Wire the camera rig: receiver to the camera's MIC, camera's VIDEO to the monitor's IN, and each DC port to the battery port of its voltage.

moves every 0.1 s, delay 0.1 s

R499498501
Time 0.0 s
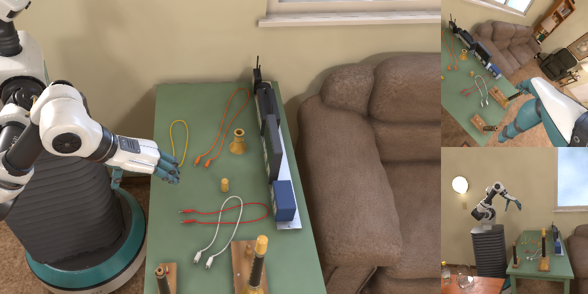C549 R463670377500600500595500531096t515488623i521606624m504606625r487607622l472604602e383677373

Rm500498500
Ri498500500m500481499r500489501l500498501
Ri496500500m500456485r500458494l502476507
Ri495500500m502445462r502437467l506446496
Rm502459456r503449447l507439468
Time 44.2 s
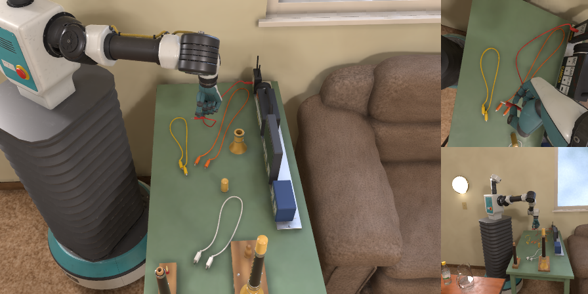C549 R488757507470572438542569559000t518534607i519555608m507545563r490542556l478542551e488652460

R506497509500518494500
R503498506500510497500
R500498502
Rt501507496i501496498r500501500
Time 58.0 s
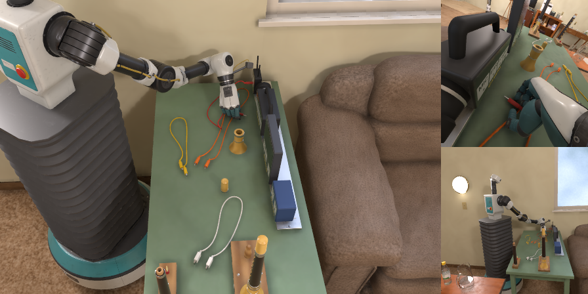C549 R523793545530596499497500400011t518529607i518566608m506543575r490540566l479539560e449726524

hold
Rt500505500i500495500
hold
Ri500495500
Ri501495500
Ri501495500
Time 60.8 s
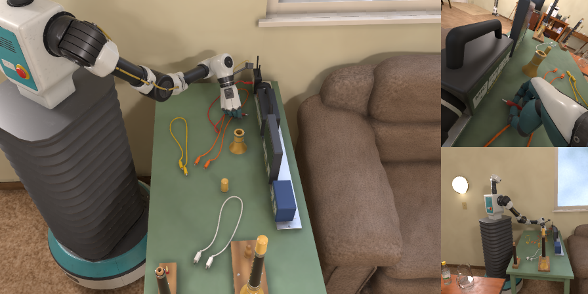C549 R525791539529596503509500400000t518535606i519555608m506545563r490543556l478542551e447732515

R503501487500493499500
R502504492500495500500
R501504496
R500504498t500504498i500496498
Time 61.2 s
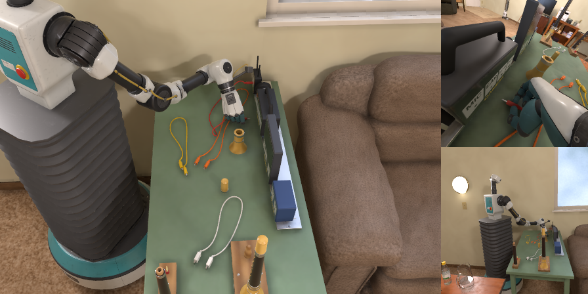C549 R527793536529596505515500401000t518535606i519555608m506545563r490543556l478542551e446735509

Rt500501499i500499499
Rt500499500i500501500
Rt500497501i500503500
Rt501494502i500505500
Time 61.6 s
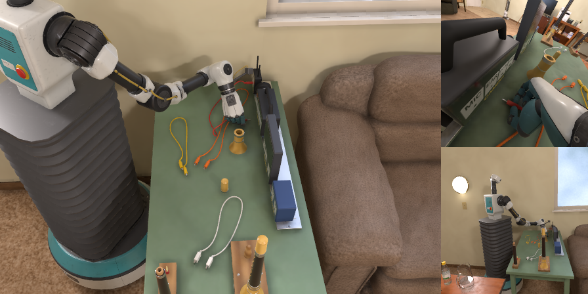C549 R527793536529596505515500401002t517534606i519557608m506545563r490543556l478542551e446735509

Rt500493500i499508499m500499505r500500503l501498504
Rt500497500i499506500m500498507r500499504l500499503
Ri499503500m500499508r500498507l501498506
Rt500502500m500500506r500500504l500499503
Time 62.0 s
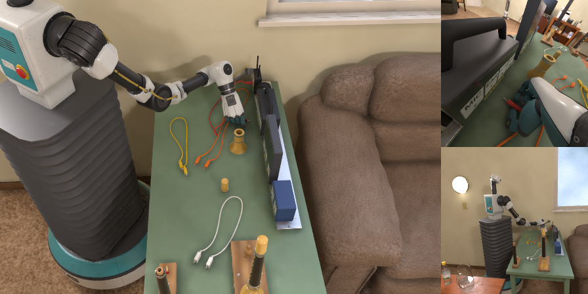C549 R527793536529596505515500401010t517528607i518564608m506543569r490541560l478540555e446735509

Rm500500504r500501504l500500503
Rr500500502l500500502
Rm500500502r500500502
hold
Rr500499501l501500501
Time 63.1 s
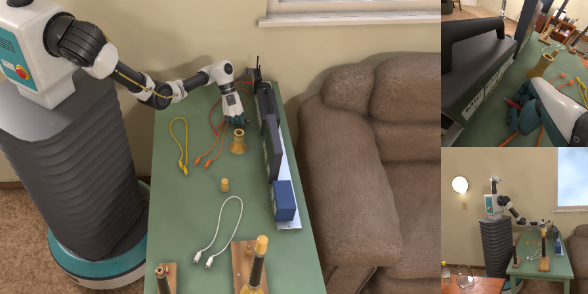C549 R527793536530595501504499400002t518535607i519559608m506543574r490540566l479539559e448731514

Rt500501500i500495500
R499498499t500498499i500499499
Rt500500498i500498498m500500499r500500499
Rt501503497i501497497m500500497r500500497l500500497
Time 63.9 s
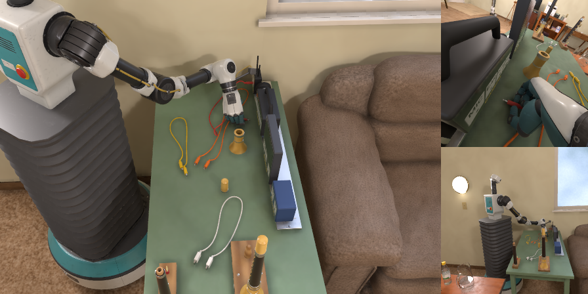C549 R527793537530595500502500400000t518535605i519556607m506543571r490540563l479539556e449731515

R491479501507498500500
R488478506513498500500i500497499r500501499
R486484513517497501500
R486488516518497501500t500503499r500501499
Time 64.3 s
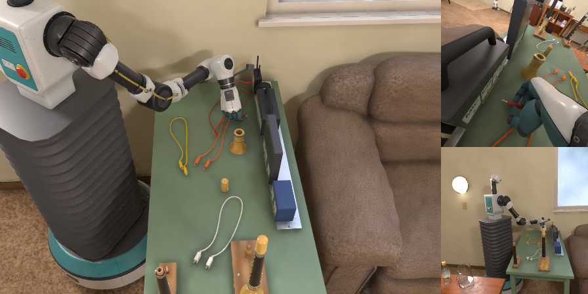C549 R523786540529594517505516401000t518535606i519556608m506543568r490541561l479540555e445736506

R487490516518497501500m500501499
R489492515516497501500i501497498
R491493513514498500500
R493495509510499500500
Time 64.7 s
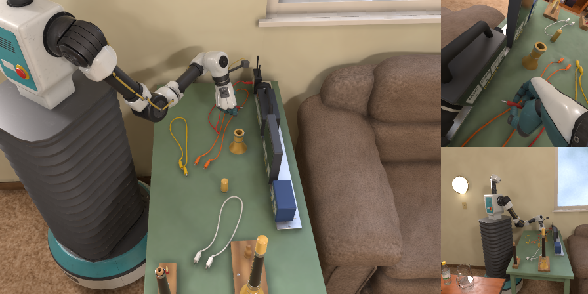C549 R518783547528588538508538408000t517535606i519556608m506544567r490541560l479540554e443739499

R494496506507499500500
hold
hold
hold
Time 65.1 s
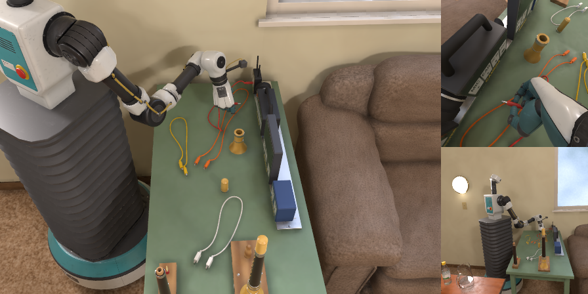C549 R517783549527586544509543410000t517535606i519556608m506544567r490541560l479540554e442740497

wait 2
R505498500500503502500
R512498501500506503500
R518497502500509504500
R520498502500509504500
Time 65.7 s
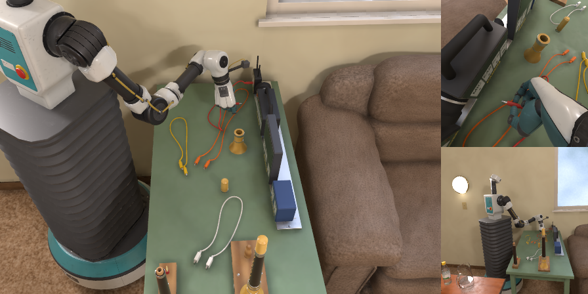C549 R521783549527587542501544410000t517535606i519556608m506544567r490541560l479540554e447737500

R521498502500506502500
R519498502
R516497501
R513497500
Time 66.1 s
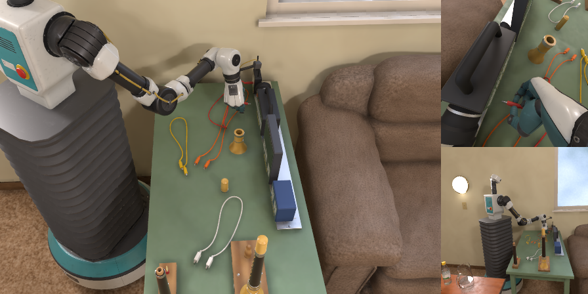C549 R530783550527587541495543410000t517535606i519556608m506544567r490541560l479540554e453732505

R511498500
R508498500
hold
hold
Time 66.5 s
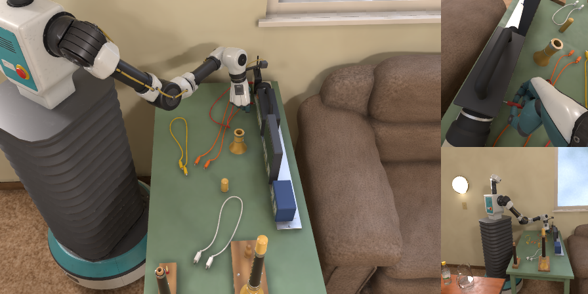C549 R533783550527587541495543410000t517535606i519556608m506544567r490541560l479540554e455730507

R500498500t501503499i500496499m500500499r500500499l500500499
hold
hold
Rt502510496i502491495
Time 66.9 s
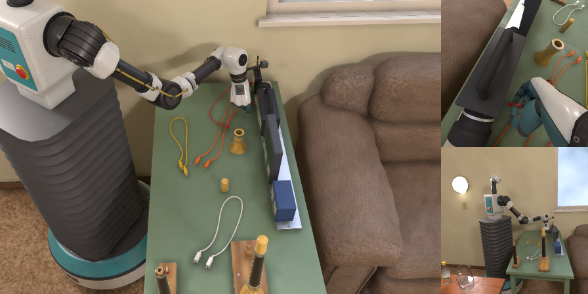C549 R533782550528587541495544410000t517535606i519555608m507544566r490541559l478540554e455730507

R501498500t503518490i504483489
R502498500500501500500t504525483i505477482m500500499r500501499l500501499
R504498500500502501500t505526481i506476479m500500498r500501498l500501498
R504498500500503501500t506529478i507474476m500500498
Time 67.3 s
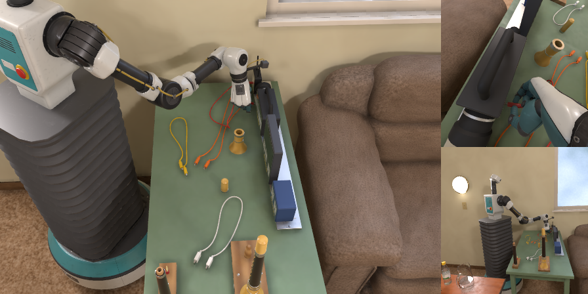C549 R534782550527587540494543410000t516536606i519555608m507544565r490542558l478541553e456729508

R503498500500503501500i507473476m500501498r499501498
Rt506529477i507472475
R502497500t506529477m500500499l500500499
R502497500
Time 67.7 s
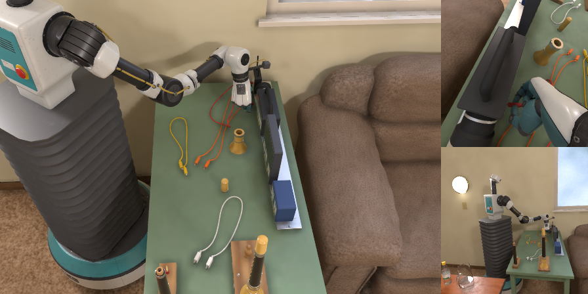C549 R534783550527588540491543410000t516537606i518556609m507545563r490543557l478541552e457728509

Rt507529476i508471473
hold
hold
hold
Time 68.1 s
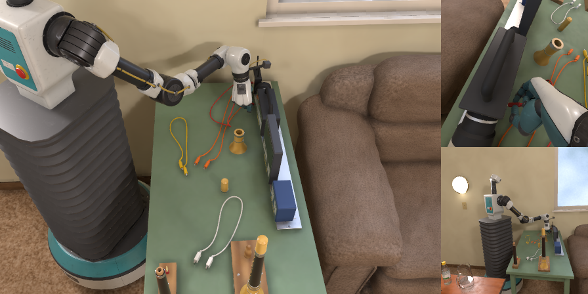C549 R535782550527588540491543410000t515538606i518557610m507545562r489543557l478541551e457728509

hold
R503498499500502501500
R506498500500505502500
R508497500500507502500
R507497501500507502500
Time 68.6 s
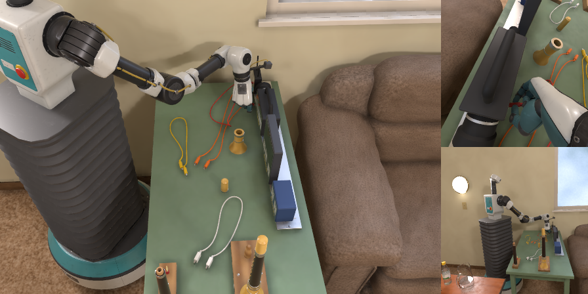C549 R536782550527588538485543411000t515538606i518557610m507545562r489543556l478541551e459725512

R506497500499507503500
R506497501499506502500
R506497500500504501500i509469471r500500499
R505497500
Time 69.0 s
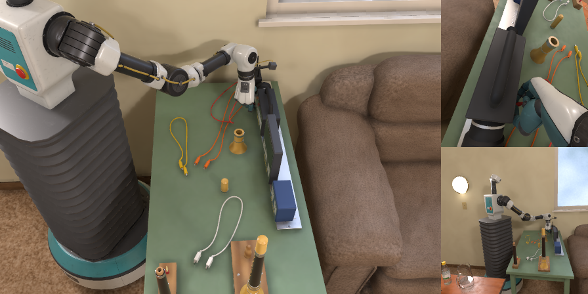C549 R538783551526590535477541412000t515539606i518558610m507545562r490543556l478541551e462720516

R504497499
R504497500500501499500
R504497500
hold
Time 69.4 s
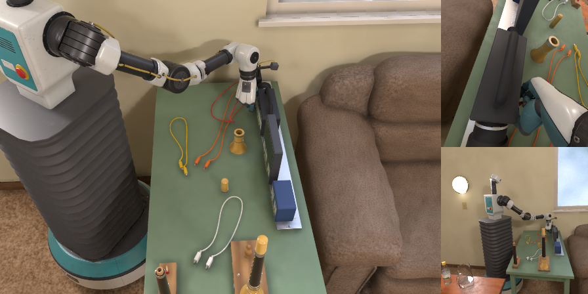C549 R539782550526590535476541412000t513539606i518558610m507545562r490543556l478541551e463719517

hold
hold
R499498500
R497498500
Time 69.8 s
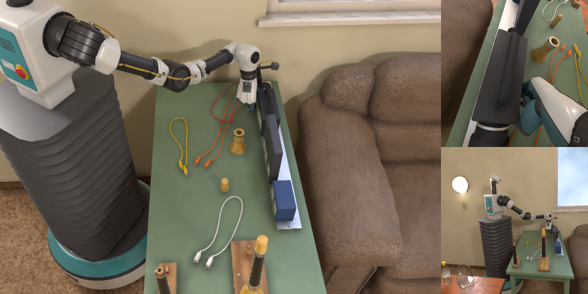C549 R539782550526590535476541412000t514543604i519552606m507545562r490543556l478541551e463719517

R495498500t509524480i507474478
R495498499
R495498499t508522483i506477481m500501499r500501499l500501500
Rt507517488i504483487m500501500
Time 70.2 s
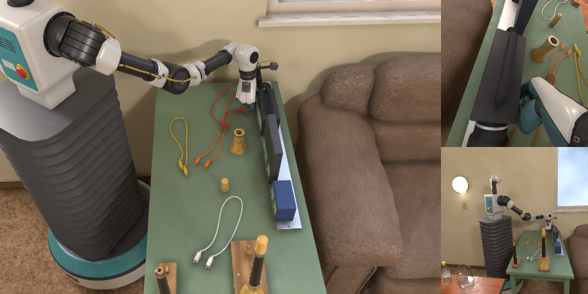C549 R538782550527590535476542412000t514543605i519550607m507545562r490543556l478542551e462721516

R498498500t506513492i503488491m500500501r500500501l501500501
Ri503488491m500499503r500499503l501499502
Rt507517488i504484487m500499503l501499503
Rt508521485i505481484l501499502
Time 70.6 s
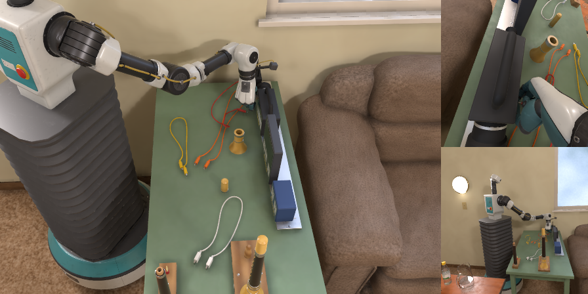C549 R538782551527590535476542412000t514542605i519550607m507545564r490543558l478541552e462721516

hold
Rt506516489i504485488m500500497r500501498l500501498
Rt505511492i503490492l500501498
Rt505508494i503492494r500501498l500501498
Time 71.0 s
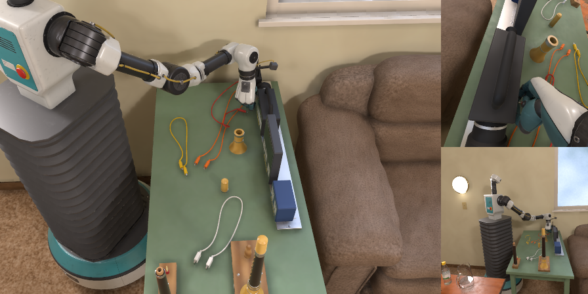C549 R538782551527590535476542412000t514542605i519550607m507544562r490543557l478542551e462721516

Ri503493494m500501497r500501498l500501498
Rt504506496i502495496r500501498
Rt504502498i502499498m500501497r500501498l500501498
R498497499t503498500i501502500
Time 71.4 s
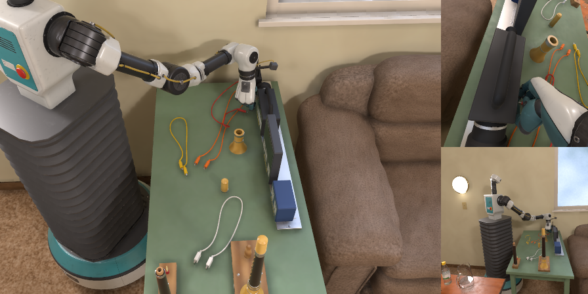C549 R538782551527590535476542412000t515542605i522551607m507546559r490544555l478543549e462721516

R489496499497498499500t501495500i498504500m500500502r500499501l500499501
R479494499493496498500t501489501i498510501m500499507r500499504l501498505
R473494502488493498500t501486501i499515501m500498512r500496511l501497506
R474495503484491497500t500488502i498513501m500499508r500497509l501497508
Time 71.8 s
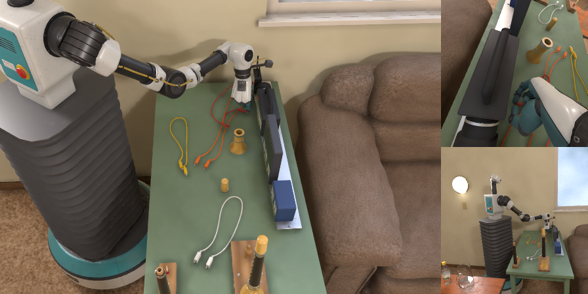C549 R532781550527592529482534408005t516532605i520561608m507544566r490542559l478541553e457725515

R476497505482490497500t500494500m499500506
R478499505482490497500t500499500i498502500m499500505r500500502
R481499505485491497500r500500501l500500502
R483499503487492497500i500499500
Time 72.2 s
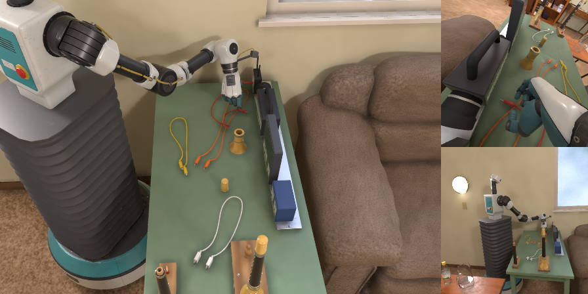C549 R522781552528596508497509400014t517527606i518568608m506543574r490540566l478539559e449727522

R487499502490494498500t501501500i500499500
R491499501493496498500i500499500
R495498501496498499500
Rt500501501i499499500
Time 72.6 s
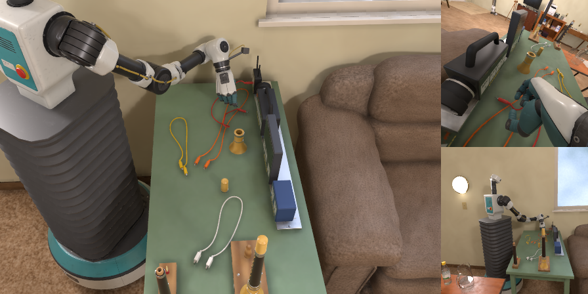C549 R519781552529596501503500400013t517527606i518567608m506544574r490540566l478539560e445728524

hold
Rt500501500
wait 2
R502500497502501503500
R505503495504502506500
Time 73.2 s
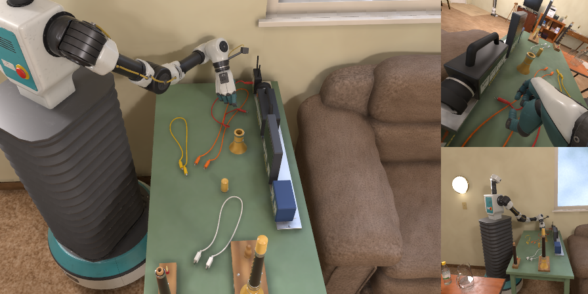C549 R519781552529596501502500400011t517528606i517566608m506543574r490540566l478539560e446727524

R509504494506503509500
R510505494507503511500
R511505493508503511500
R509506493507503510500
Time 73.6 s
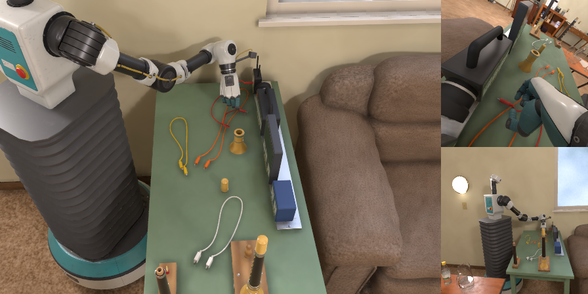C549 R524785550515598509497510401011t517529606i517566608m506543574r490540566l478539560e453723523

R506510495505502507500
R502513497502501504500
R499514499
R499510500
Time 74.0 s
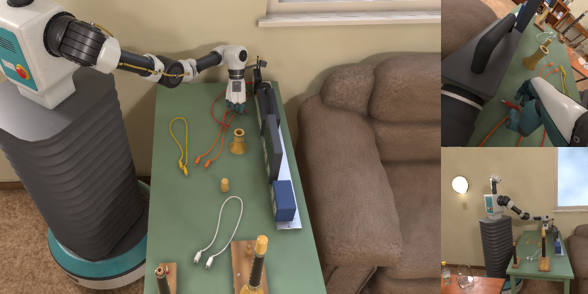C549 R525790549508599513494514401011t517529606i517566608m506543574r490540566l478539560e457719525

hold
R499500499
hold
hold
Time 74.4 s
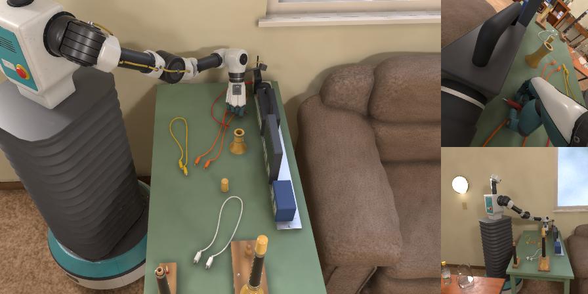C549 R525792549508599513494514401011t517529606i517566608m506543574r490540566l478539560e457717526

hold
Rt500504500i501494500
hold
Ri501494499
Rt500502500i500494499
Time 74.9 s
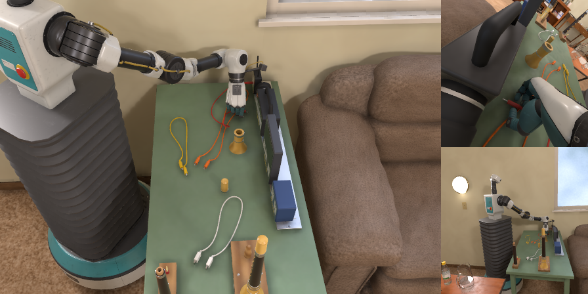C549 R525792549508599513494514401005t517532606i518561608m506543574r490540566l478539560e457717526

Ri500495500
Rt500502500i500495500
Rt500503500i501495500
Rt500504500i500497500
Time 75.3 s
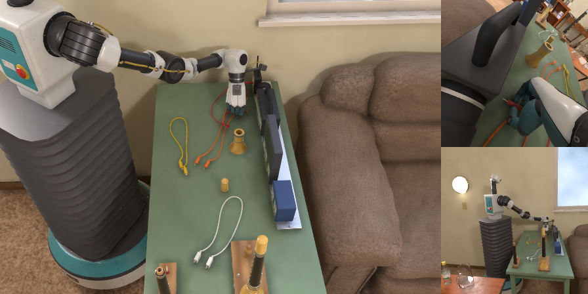C549 R525792549508599513494514401001t517534607i518556609m506543574r490540566l478539560e457717526

Rt500501499i500498498
Rt501503497i501496496m500500497r500500498l501501498
Rt501503497i501495496r500500497
Rt501505498i501495498m500500497l501501497
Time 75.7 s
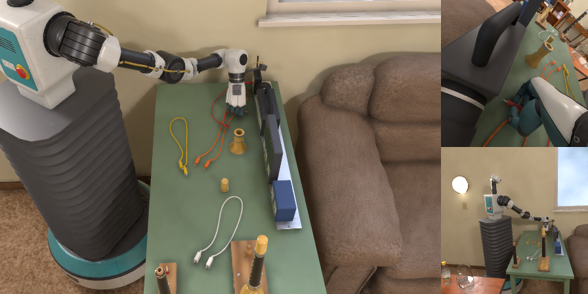C549 R525792549508599513494514401000t518535606i519555607m506543573r490540565l479539559e457717526

Rm500500497r500500497
Rm500500497r500500497l500500498
Rm500500497r500500497l500500498
Rm500500497r500500497l500500498
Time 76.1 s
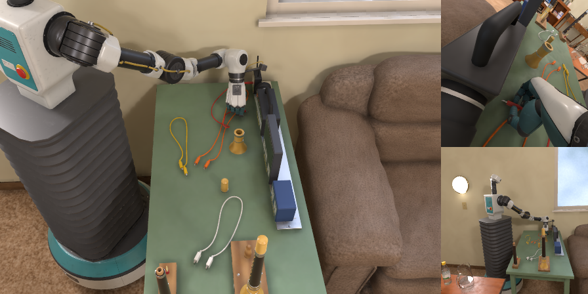C549 R525792549508599513494514401000t518535606i519555608m506544569r490540561l479540556e457717526

hold
Rm500500497r500501497l500501498
hold
R498497499501500500500m500500497l500501498
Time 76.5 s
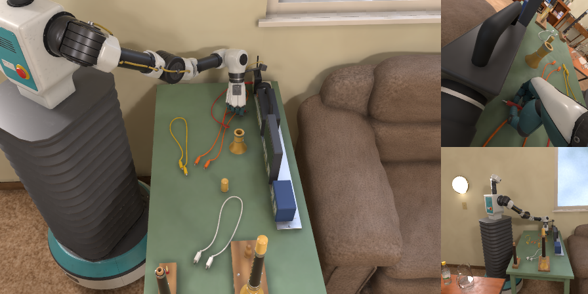C549 R525792549508599513494514401000t518535606i519555608m506544565r490541558l479541553e457717526

R496493499503500498500
R492488498505500496500m500501498r499501499l500501498
R489486498507500493500
R488485498509500491500
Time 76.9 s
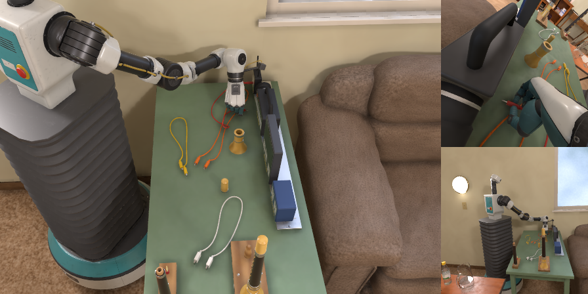C549 R524789549511598518495519402000t518535606i519555608m506544563r490541557l478542551e453727517

R488486498511500490500r500502499
R489488499512500489500
R491490499512499490500
R492492500510499491500
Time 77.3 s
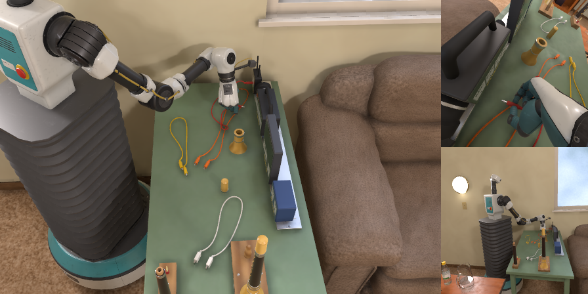C549 R520784549526590534500536407000t518535606i519555608m506545562r490543556l478542551e445737504

R493493499508500493500
R494495500506500495500
hold
R498498500501500499500
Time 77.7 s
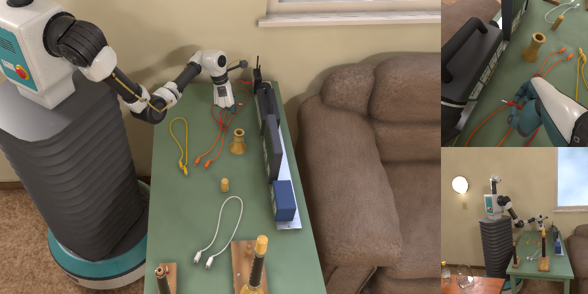C549 R518782549533585542503543410000t518535606i519555608m506545562r490543556l478542551e442740498

hold
R499498500
hold
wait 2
R509499501
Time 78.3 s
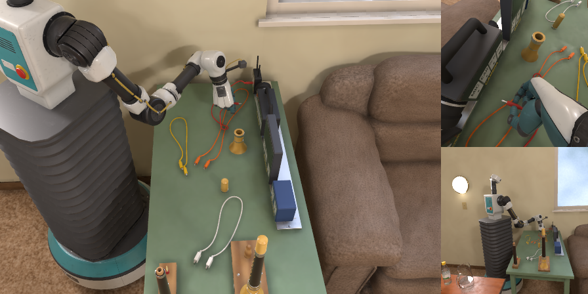C549 R518782549533585542503544410000t518535606i519555608m506545562r490543556l478542551e442740498

R518499501
R524499501
R524499501
R521499501
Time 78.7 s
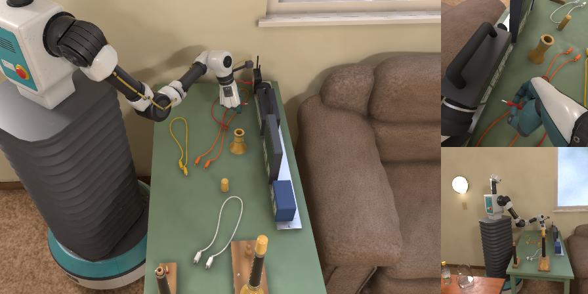C549 R528783549533585542503544410000t518535606i519555608m506545562r490543556l478542551e448736501

R517498502
R512497501
R509497500
hold
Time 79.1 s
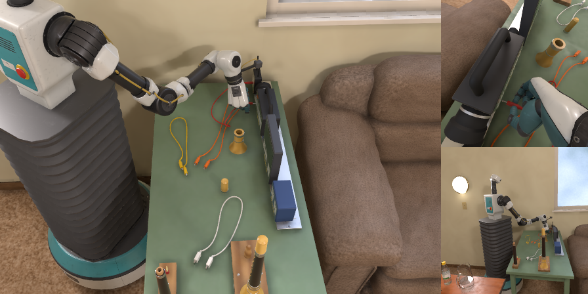C549 R533783550533585542503544410000t518535606i519555608m506545562r490543556l478542551e452733504

hold
R499498500
hold
hold
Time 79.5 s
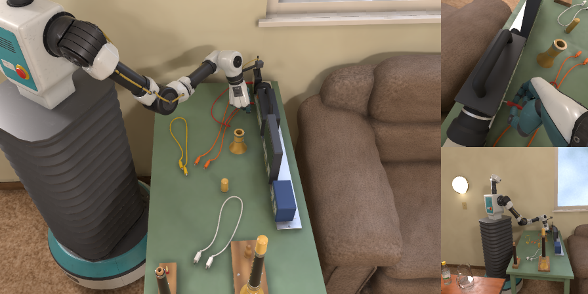C549 R533783550533585542503544410000t517535606i519555608m506545562r490543556l478542551e452733504

hold
hold
R500498500
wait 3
R500498500t502512493i502489494m500500502r500499502l501499502
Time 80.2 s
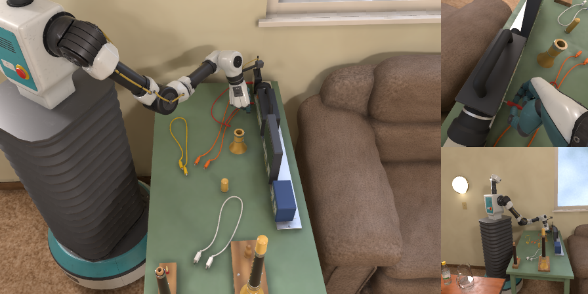C549 R533783550533585542503544410000t517535606i519555608m506545563r490543556l478542551e452733504

R501498500t503522486i504481486
R502498501500503501500t505528478i506475478
R503497501500507503500t505528479r500500499l500501500
R503497501500510504500i507474477m500500499l500501499
